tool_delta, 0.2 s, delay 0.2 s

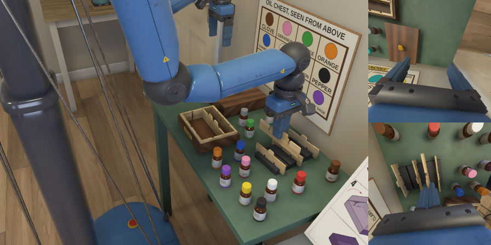R 255 557 710, 1 100 1, -87 1 -50, 3. L 121 447 1123, 0 100 0, -38 0 92, 94. Base. Camera 657, -1 59 81, 100 1 0

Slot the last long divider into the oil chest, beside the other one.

R411551481499497506497 L500500500 B500500500
